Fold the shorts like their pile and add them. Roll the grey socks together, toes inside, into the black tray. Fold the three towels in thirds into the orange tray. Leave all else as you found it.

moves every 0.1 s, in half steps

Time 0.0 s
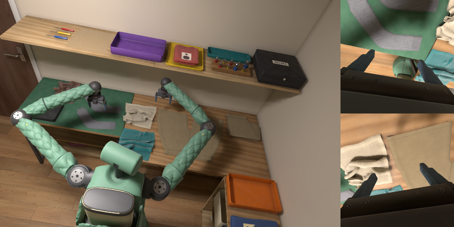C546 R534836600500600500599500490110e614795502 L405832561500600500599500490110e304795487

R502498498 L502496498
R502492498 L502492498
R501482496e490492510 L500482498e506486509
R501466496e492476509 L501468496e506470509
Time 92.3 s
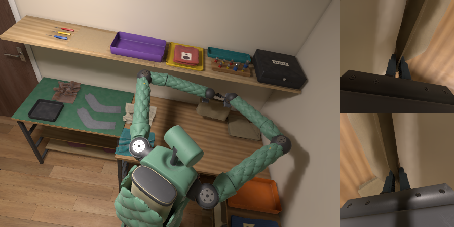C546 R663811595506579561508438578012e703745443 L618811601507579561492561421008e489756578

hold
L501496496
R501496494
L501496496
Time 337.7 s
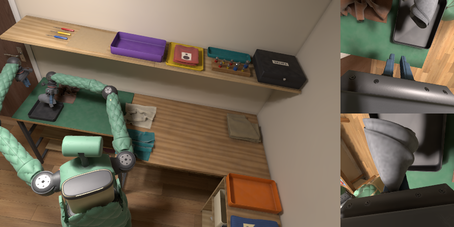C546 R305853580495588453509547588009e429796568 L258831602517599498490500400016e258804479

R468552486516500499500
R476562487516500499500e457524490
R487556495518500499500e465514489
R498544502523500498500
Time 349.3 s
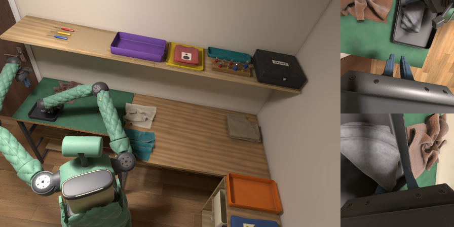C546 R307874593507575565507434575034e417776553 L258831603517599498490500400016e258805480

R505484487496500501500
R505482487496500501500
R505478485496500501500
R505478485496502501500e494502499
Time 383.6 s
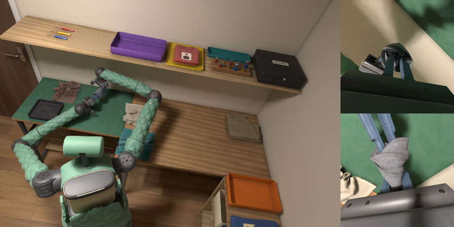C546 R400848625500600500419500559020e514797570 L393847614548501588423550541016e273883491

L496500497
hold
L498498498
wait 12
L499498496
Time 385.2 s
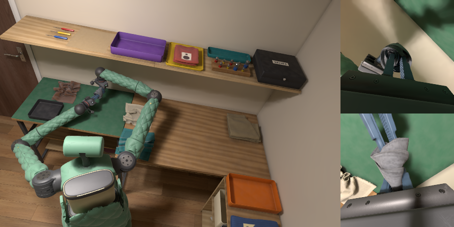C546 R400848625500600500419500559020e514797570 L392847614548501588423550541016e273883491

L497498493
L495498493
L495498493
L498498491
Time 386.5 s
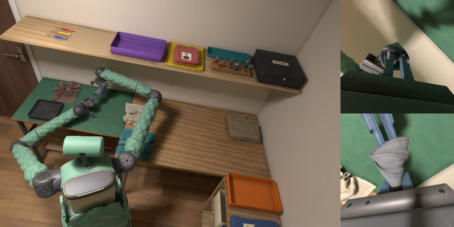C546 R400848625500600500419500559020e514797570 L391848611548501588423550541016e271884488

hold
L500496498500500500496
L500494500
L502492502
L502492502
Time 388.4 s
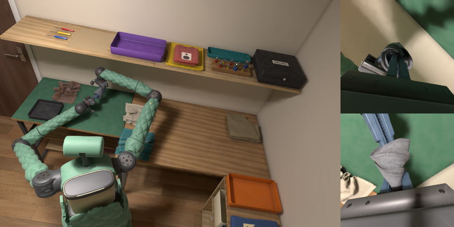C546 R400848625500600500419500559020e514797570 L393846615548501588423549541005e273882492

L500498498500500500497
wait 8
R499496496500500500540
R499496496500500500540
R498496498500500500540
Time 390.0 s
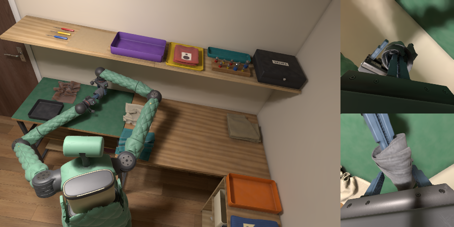C546 R400848625500600500419500558069e514797571 L393846615548501588423549541004e273882492

hold
hold
hold
R500494500
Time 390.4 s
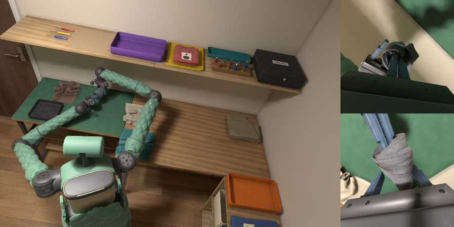C546 R400848625500600500419500558069e514797571 L393846615548501588423549541004e273882492

R504492503
R506486511 L498496498498502500500
R512482521 L498494498496502499500
R518478526 L499492496489506502500
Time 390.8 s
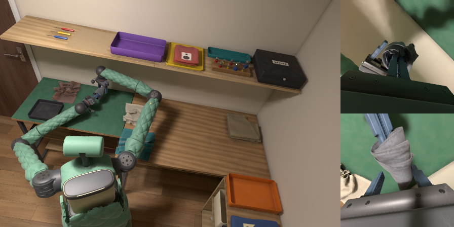C546 R401846627500600500419500558069e514797571 L393846615548502588424550541004e273881492

R522476524502502500500e493498503 L501492492483512505500
R525476517502506500500e498496500 L500490492478516506500
R527478509500510500500e500500500 L500488490472516507500
R529480506500514500500 L498488489470516509500
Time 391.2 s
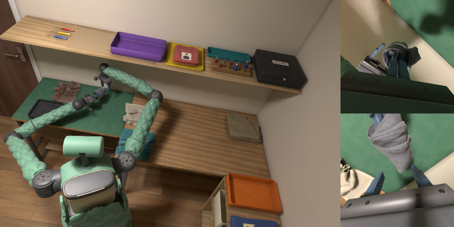C546 R407842632500600500421500562069e517795569 L393845614556518581426554540004e265858493

R532480504500516500500 L498486489470516509500
R534484504500516500500e499508504 L496486489470514507500e496360499
R534484502500516498500e509502498 L494486489470512507500e506386501
R537486499500518498500e515500495 L494486489470510507500e511416504
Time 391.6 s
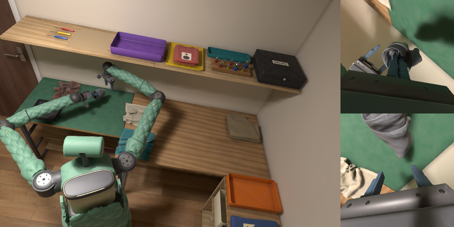C546 R414839634500600500429500571069e522795567 L393843612563538568427558535004e263828492

R539486497500516500500e518502493 L496484489473508505500e512450510
R539488497500514500500 L498486487475506503500e516480513
R535490496500514500500 L498484489475504501500e515494515
R527492495500512500500 L496484487476502500500e512498512
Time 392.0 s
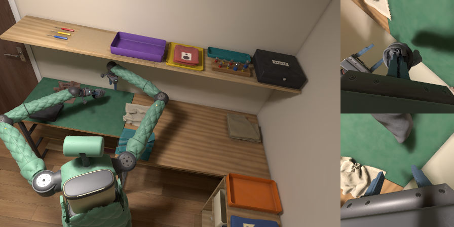C546 R423837634500600500438500578069e528794564 L392840611564552557426562527004e265818492

R521494496500508500500 L496482489478498498500
R511494496 L496482489480496498500
R503496496 L496482491482494497500
L495480493483490493500
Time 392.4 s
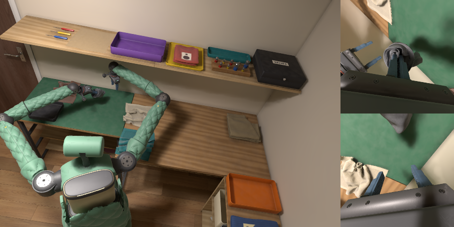C546 R426837633500600500441500581069e531795563 L391837609564559550427566515004e266815493

L495482493483488491500
L495480493481488490500
L496480491479486490500e507492505
L496480491479484490500e509486506
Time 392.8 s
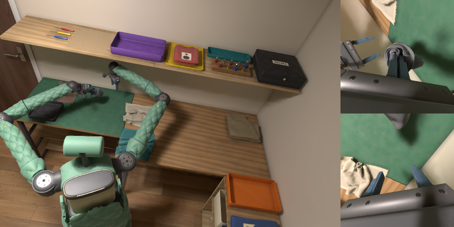C546 R426837633500600500441500581069e531795563 L390834608563562547431572498004e267812493

L496480491478484488500e507492505
L495480493478482488500
L495480493476480487500
L495480493476480487500
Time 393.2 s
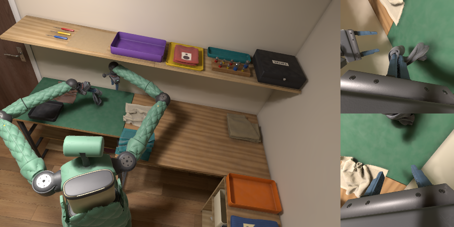C546 R426837633500600500441500581069e531795563 L389830607563564545439576477004e267807492

L495478493476478485500
L496478491476478485500e506486501
L496480491474478485500
L496480491474476485500
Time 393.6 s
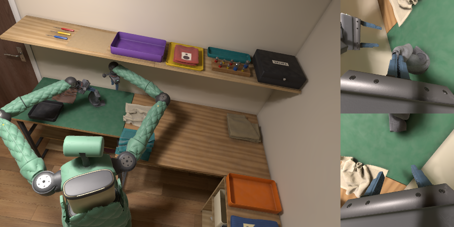C546 R426837633500600500441500581069e531795563 L388826606562565543454575454004e268803490

L496480491474476485500
L495480493476476485500e508484501
L495480493476476485500
L496478491476476485500
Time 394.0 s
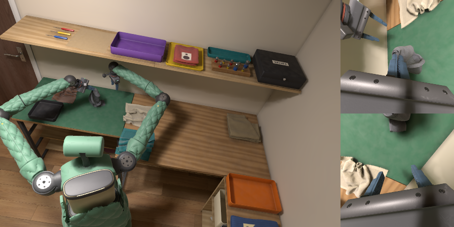C546 R426837633500600500441500581069e531795563 L388822605562566542472569433004e268797489

L496480491474474485500
L496480491474474485500
L495480493476476485500e508486501
L497484493482482488500
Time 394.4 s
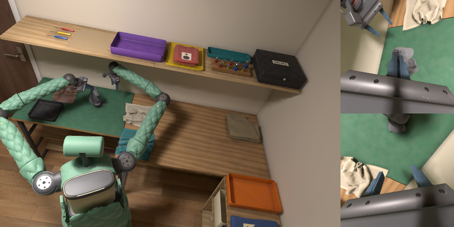C546 R426837633500600500441500581069e531795563 L387819603562567541494556418004e269792487

hold
L498496498498498498500
hold
hold
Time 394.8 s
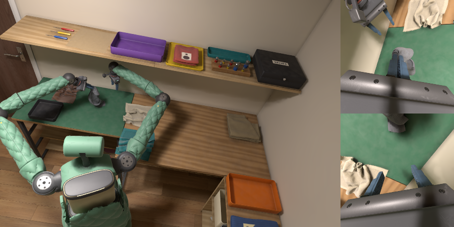C546 R426837633500600500441500581069e531795563 L387818603562567541498554416004e269791486

hold
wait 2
L499498496
hold
hold
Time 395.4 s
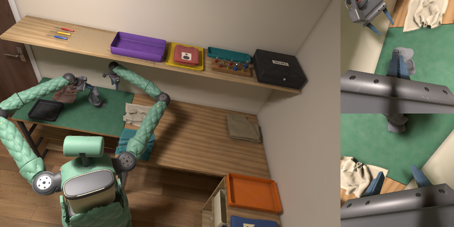C546 R426837633500600500441500581069e531795563 L387818603562567541498554416004e269791486

hold
L499490496491488494500
L497482493482478486500
L496478491479476484500
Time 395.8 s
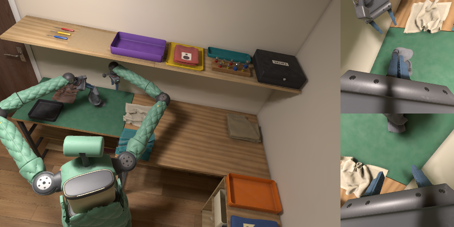C546 R426837633500600500441500581069e531795563 L386816603562567542510546412004e269789485

L496480491478478486500e506486499
L496480491478476486500
L496480491479476484500
L496480489479476484500
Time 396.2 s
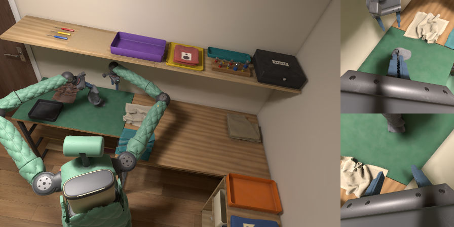C546 R426837633500600500441500581069e531795563 L386813601562566542530529409004e269784483

L496480491479476484500
L498480491479476484500e506486499
L498480489477476483500e507486497
L496480489479478484500e506490499
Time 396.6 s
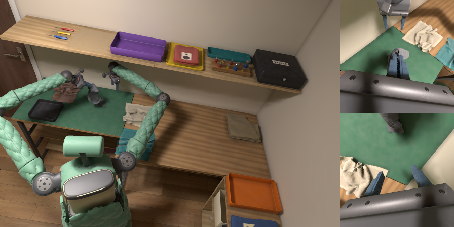C546 R426837633500600500441500581069e531795563 L385809600562566542549509413004e269779480

L496480489479476484500
L496480491479476484500
L498480489479476482500
L498480489479478482500
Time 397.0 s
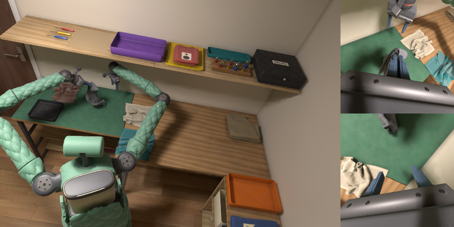C546 R426837633500600500441500581069e531795563 L385805598563564543563488424004e270775477

L498480491479478482500e506488499
L496482491479478484500e509484498
L498480489479476484500
L498482489479476482500
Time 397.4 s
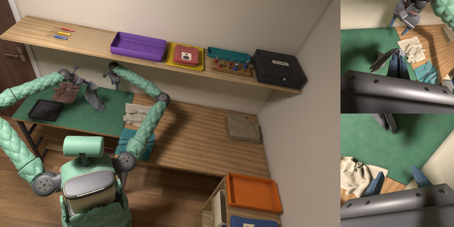C546 R426837633500600500441500581069e531795563 L384802597564563543573468439004e271770474

L498480489479478482500
L496482491477478481500
L496482491477478481500
L498484491479478482500
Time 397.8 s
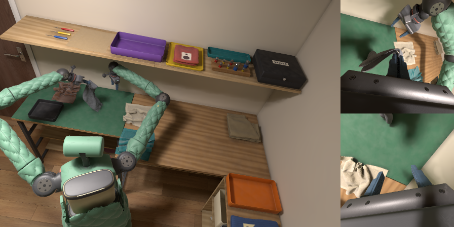C546 R426837633500600500441500581069e531795563 L384799596565562543575451456004e271767471

L498484491479478482500
L498482491479478482500e499508508
L498482491477478481500e498512510
L496484491477478481500e496514509
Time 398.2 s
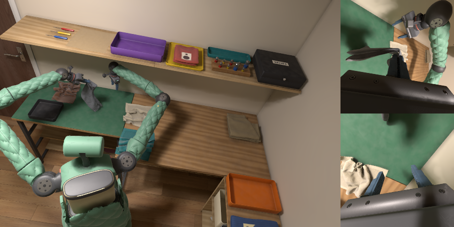C546 R426837633500600500441500581069e531795563 L384796594566560544573436478004e271765469

L498484491477478481500e494518511
L498486491479478482500e496514509
L497486493479478482500e498514510
L497486493477480481500e497518514
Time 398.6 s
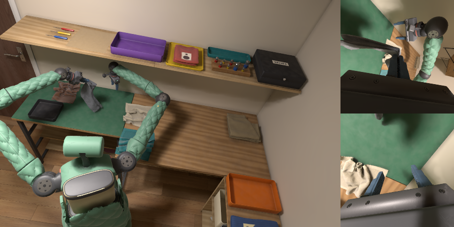C546 R426837633500600500441500581069e531795563 L383793593567558545564423504004e269766468

L497488493477480481500e498512512
L497488493477478481500e501504506
L500486492477480481500e500508508
L500486492477480481500e498516512
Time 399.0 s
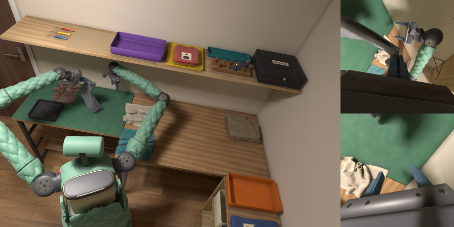C546 R426837633500600500441500581069e531795563 L383791592568557546552418525004e269766467

L497488493477480481500e496514509
L497488493477480479500e496516511
L500486492477480479500e494518511
L498486491477480481500e496514509
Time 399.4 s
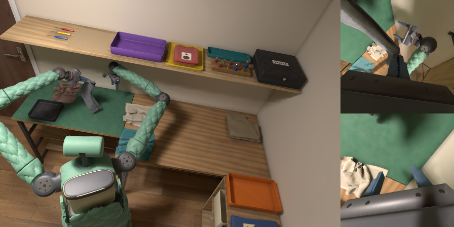C546 R426837633500600500441500581069e531795563 L383789591569555546533419548004e267767466

L497486493477480481500e496516511
L497488493477480479500e495520513
L497490493477480479500e498514510
L497488495477480481500e501504506
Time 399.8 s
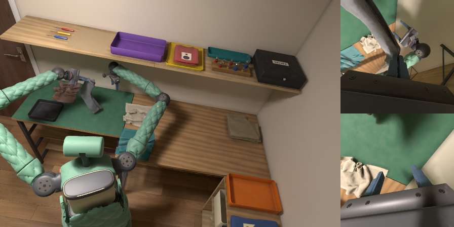C546 R426837633500600500441500581069e531795563 L382787591570553547512425565004e266768465

L499488494477482481500e500508510
L499488494477482479500e495518513
L497490493477482479500e496516511
L497488493477482479500e498516512
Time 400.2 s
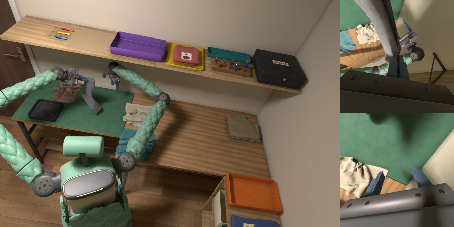C546 R426837633500600500441500581069e531795563 L382785590571551548492438578004e265768464

L499488494475482479500e495520513
L499490496475482479500e497516514
L499490496477482479500e495516513
L497490493477482479500e493522513
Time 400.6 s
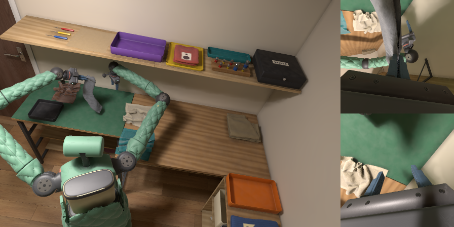C546 R426837633500600500441500581069e531795563 L382784590573549549473455585004e264769464

L497490493475482479500e498514510
L499490494475482479500
L499490494477484479500
L499492496477484479500
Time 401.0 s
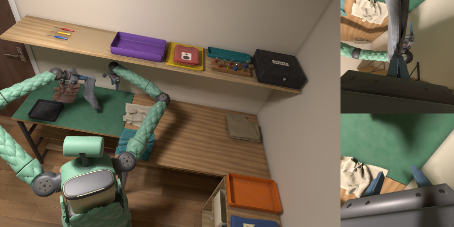C546 R426837633500600500441500581069e531795563 L382782589574546549456477587004e264768462

L499492496475484479500
L499492496479486482500
L499492496483488485500
L499494496486490489500
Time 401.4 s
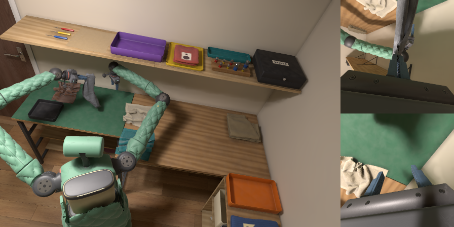C546 R426837633500600500441500581069e531795563 L382781589575544550446495584004e265766461

L499496496491494492500
hold
hold
hold
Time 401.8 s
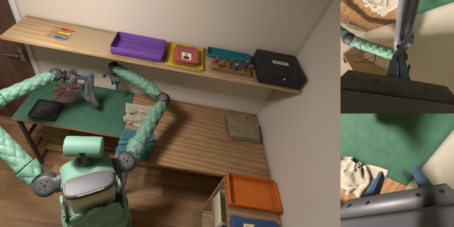C546 R426837633500600500441500581069e531795563 L382781589575544550444500583004e265766460

hold
hold
hold
hold
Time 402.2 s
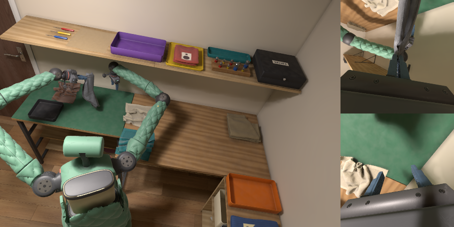C546 R426837633500600500441500581069e531795563 L382781589575544550444500583004e265766460

hold
hold
hold
hold
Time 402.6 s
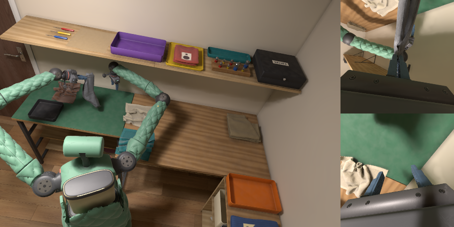C546 R426837633500600500441500581069e531795563 L382781589575544550444500583004e265766460

hold
hold
hold
hold
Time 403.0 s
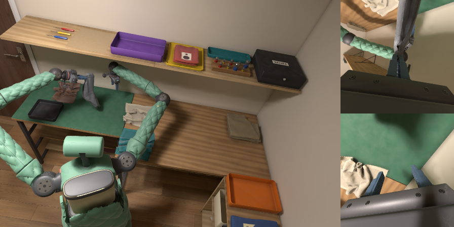C546 R426837633500600500441500581069e531795563 L382781589575544550444500583004e265766460

hold
hold
hold
hold
hold
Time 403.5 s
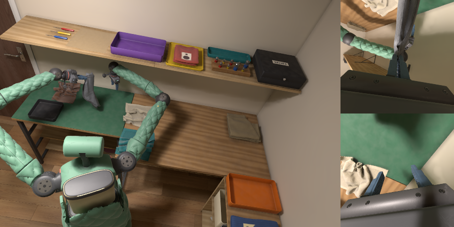C546 R426837633500600500441500581069e531795563 L382781589575544550444500583004e265766460

hold
Le502502513
hold
Re490496508 Le499500514
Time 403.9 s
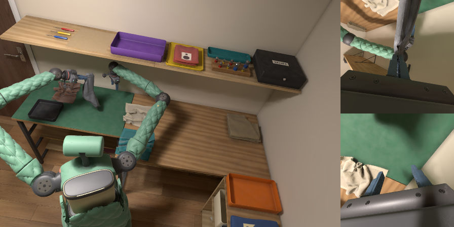C546 R426837633500600500441500581069e531794563 L382781589575544550444500583004e265764460

Re490496508 Le497500516
R498498498e490492510 Le497498518
Re490492510 Le497500518
Re490490508 Le497496518
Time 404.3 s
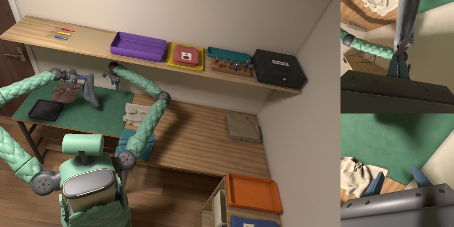C546 R426837633500600500441500581069e531792564 L382781589575544550444500583004e264762460

Re492490509 L499500496e497494518
Re492488511 Le497494518
Re490486510 Le496492520
Re490484510 Le496490520
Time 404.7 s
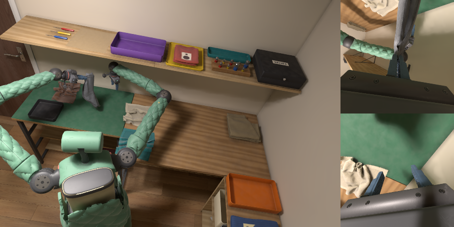C546 R426837633500600500441500581069e532788564 L382781589575544550444500583004e263758461

Re490482510 Le494488519
Re490482510 Le494488521
Re490480510 Le494488521
Re490480510 Le496488522
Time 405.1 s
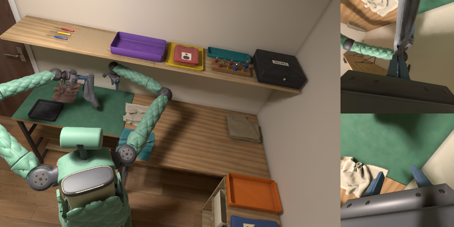C546 R426837633500600500441500581069e533783565 L382781589575544550444500583004e262752462

Re490480510 Le496488522
Re490480512 Le496488522
Re488480512 Le496488522
Re488480512 L498498498e496490522
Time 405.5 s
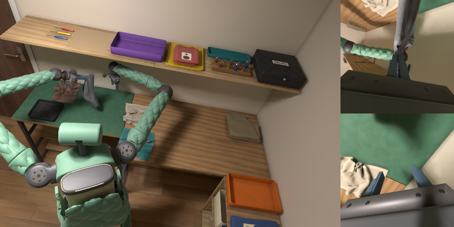C546 R426837633500600500441500581069e533777566 L382781589575544550444500583004e260746464

Re488482512 Le496492522
Re488482512 Le496490522
Re488480512 Le496490522
Re488478512 Le496490522
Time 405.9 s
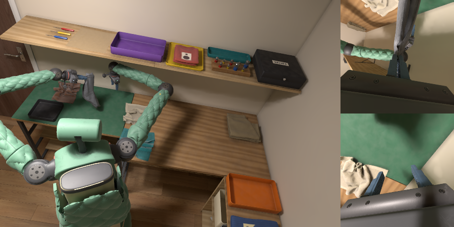C546 R426837633500600500441500581069e533772566 L382781589575544550444500583004e259741465

Re486478512 Le496492522
Re486480512 Le496492522
Re486482512 Le496492522
Re486482512 Le496494522
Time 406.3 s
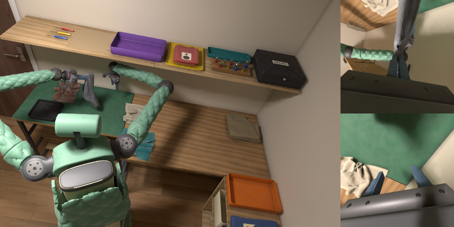C546 R426837633500600500441500581069e533766567 L382782589575544550444500583004e259735467

Re484480511 Le496494522
Re484480511 Le496496522
Re484482511 Le496496522
Re484482511 Le496496522
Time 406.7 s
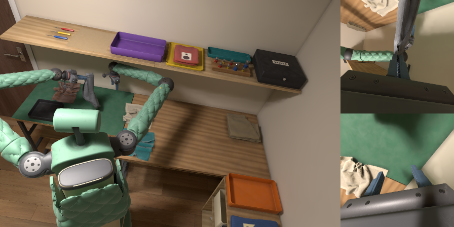C546 R426837633500600500441500581069e533760568 L382782589575544550444500583004e258730469

Re484482511 Le498496522
Re482480511 Le498498522
Re482482511 L499496496e496500522
Re482484511 Le496502522
